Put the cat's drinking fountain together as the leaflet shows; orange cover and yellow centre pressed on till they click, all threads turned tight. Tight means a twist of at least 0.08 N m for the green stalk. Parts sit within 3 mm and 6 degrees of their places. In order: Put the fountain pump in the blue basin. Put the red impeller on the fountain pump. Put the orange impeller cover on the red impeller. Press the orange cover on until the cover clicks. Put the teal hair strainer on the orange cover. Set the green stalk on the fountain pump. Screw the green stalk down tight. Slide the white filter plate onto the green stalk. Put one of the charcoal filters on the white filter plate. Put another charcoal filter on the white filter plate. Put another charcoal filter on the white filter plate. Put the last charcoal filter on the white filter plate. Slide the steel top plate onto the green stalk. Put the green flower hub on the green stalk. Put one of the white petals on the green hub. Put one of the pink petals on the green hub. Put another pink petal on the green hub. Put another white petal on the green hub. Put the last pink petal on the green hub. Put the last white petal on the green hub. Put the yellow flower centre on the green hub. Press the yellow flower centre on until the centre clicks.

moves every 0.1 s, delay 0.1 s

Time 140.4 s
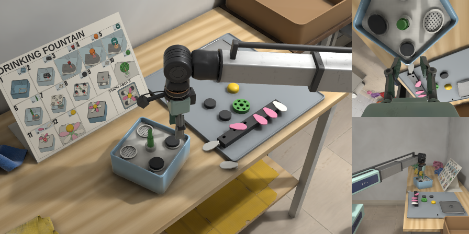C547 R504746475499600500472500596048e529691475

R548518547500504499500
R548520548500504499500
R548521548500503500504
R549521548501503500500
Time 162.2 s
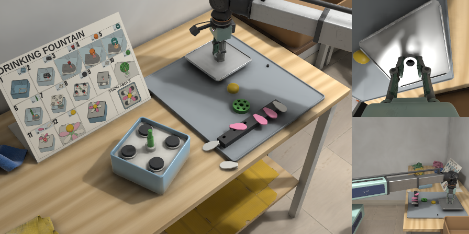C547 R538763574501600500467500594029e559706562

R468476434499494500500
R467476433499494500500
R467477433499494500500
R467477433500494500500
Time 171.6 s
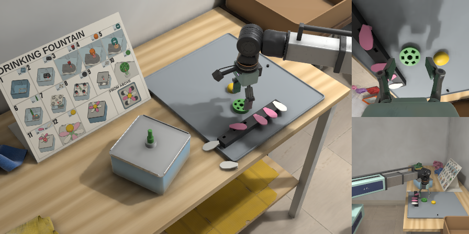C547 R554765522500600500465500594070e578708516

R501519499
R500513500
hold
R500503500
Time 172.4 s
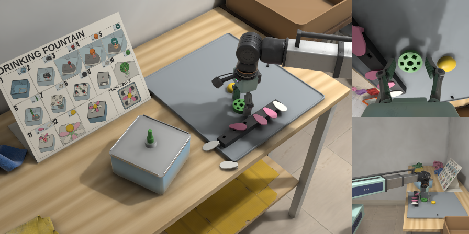C547 R555772522500600500466500594054e579714516

R500500500500500500490
R500500500500500500490
R500500500500500500490
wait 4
R498487498
R494474495
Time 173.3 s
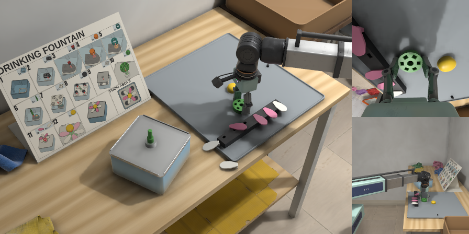C547 R555772522500600500466500594053e579714516

R482461486500498500500
R470456476500497500500
R458458467500496500500
R450463460500496500500
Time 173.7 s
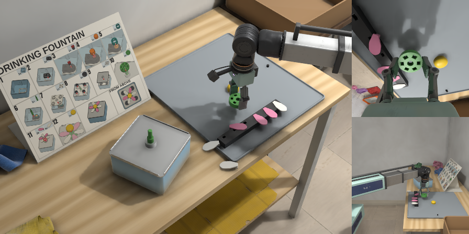C547 R549761518500600500464500593053e575706513

R446469457500496500500
R444473455500495500500
R443475454500495500500
R443476454500495500500
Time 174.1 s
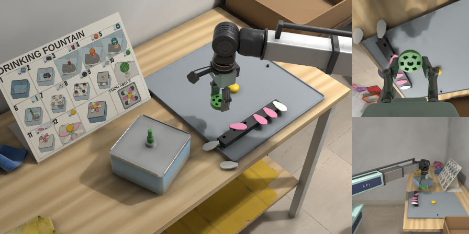C547 R533751505500600500460500592053e559697503

R442477454499495500500
R442477454499495500500
R443476454499495500500
R443477454500496500500
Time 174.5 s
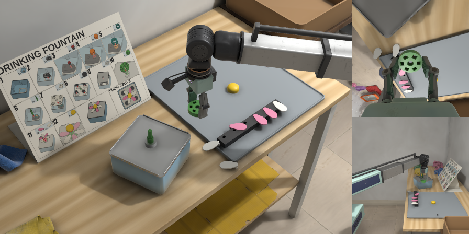C547 R515744491501600500455500589053e542690491

R443477454500496500500
R443477454500496500500
R443478455500495501500
R447481457500495501500
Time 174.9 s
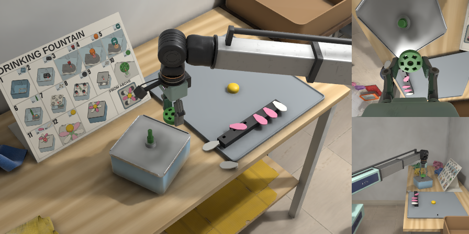C547 R498737476501600500451500587053e524684478

R459492467
R473502478
R486507489499499500500
hold
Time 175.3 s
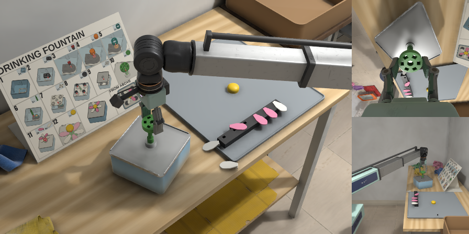C547 R486734466500600501448500585053e511680468

hold
hold
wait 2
R500502500
R500505500
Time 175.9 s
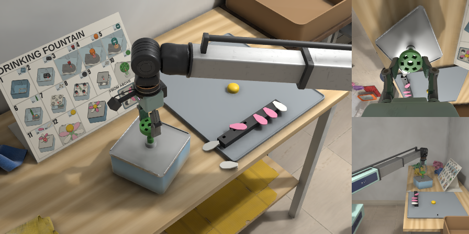C547 R485735466500600500448501585053e509681467

R500507500501500500500
R500507500
R500507500
R500507500
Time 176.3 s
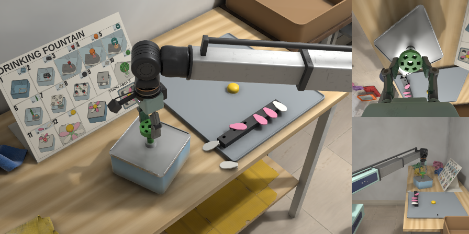C547 R485737466501600500448500585053e509683467

R500507500
R500507500
R500507500
R500507500
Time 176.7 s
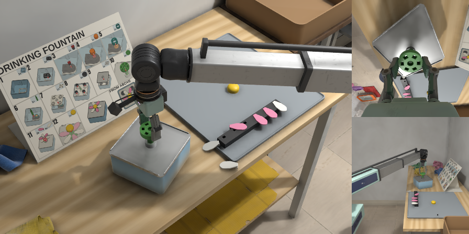C547 R485740466501600501448500585053e509685467

R500507500
R500507500
R500508500
R500508500
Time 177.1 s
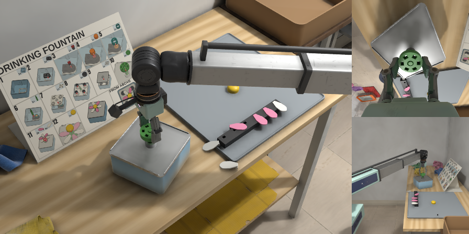C547 R485741466500600501448500585053e509687467

R500507500
R500507500
R500506500
hold
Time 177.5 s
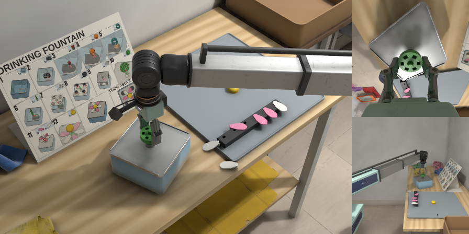C547 R485744466500600501448500585053e509689467

hold
hold
R500501500500500500511
hold
hold
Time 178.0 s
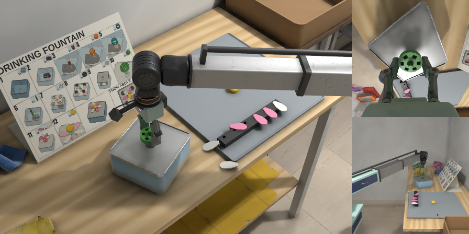C547 R485744466500600500448500585058e509690467

hold
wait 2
R501487501
R505477502500501500492
R520473507501506499500
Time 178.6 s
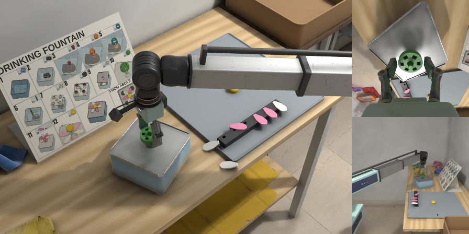C547 R485744466500600500448500585064e509689467

R537479512502511498486
R553493517503514498500
R561506520504514498496
R564517520504514498500
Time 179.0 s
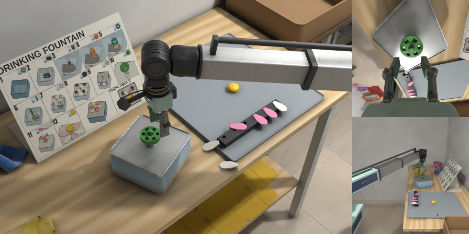C547 R496737469502600502457499590047e521684470

R564525520504513498493
R563532520504514498500
R559537519504515498500
R547547516504513497500
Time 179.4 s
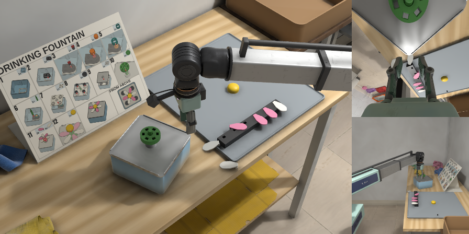C547 R515745476504600506470495595039e539692474

R534552511505510497500
R520550507
R510542504503503498497
R504527502
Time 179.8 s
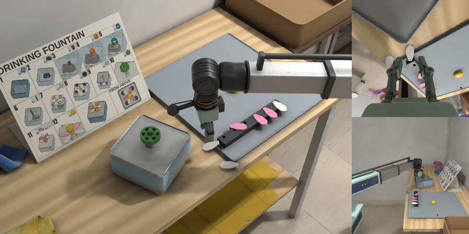C547 R526760479508599510480492598039e546705474

hold
R501506500
hold
hold
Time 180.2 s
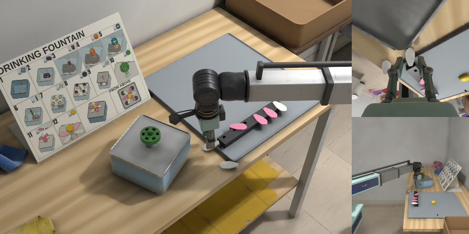C547 R526765480509599511481491598036e546708474

hold
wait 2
R500507501
R501515502
R501519502
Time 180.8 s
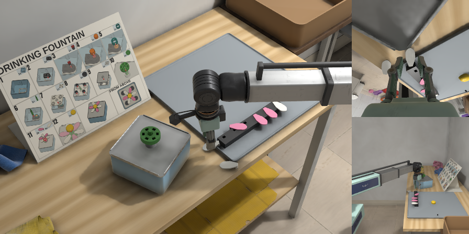C547 R526767480509599511481491598036e546710474

R502519502
R501513501
hold
hold
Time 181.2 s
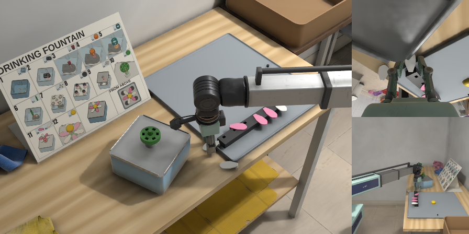C547 R527771480509599511481491598036e547714475

R500501500500500499464
hold
hold
hold
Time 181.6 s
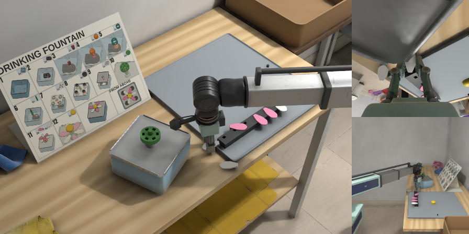C547 R527771480509599511481491598026e546714475

hold
hold
R500487499499500501500
R500472499499500502500
R499452500499500504500
